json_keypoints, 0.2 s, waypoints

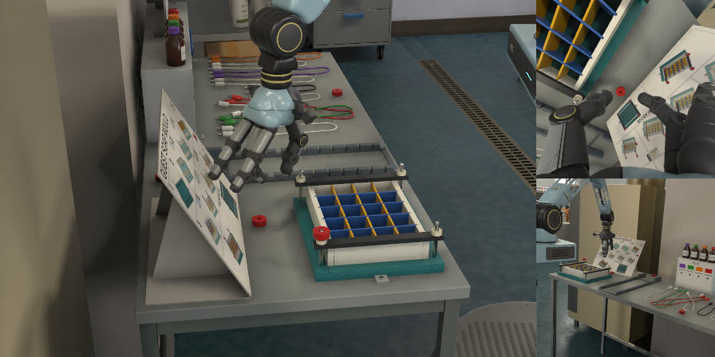R 702 380 1037, 4 3 -100, 70 71 5, 42, tips 0 -34 176, 30 119 162, 0 32 178, -30 125 157. Base. Camera 571 1829 1736, 9 -89 -44, -100 -9 -2
{"arm": {"points": [697.0, 376.2, 1156.6, 679.7, 357.5, 1035.2, 723.5, 402.0, 1038.2], "thumb": [0.0, -34.3, 175.7], "index": [30.3, 118.9, 162.1], "middle": [0.0, 31.5, 177.8], "ring": [-30.3, 124.5, 157.1]}, "base": [0.0, 0.0, 0.000]}

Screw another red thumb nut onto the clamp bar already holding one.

{"arm": {"points": [709.6, 360.8, 1146.7, 700.3, 337.6, 1025.2, 723.3, 395.9, 1028.5], "thumb": [0.0, -34.0, 175.7], "index": [30.3, 124.4, 156.5], "middle": [0.0, 31.6, 177.7], "ring": [-30.3, 125.0, 156.8]}, "base": [0.6, 0.0, 0.000]}
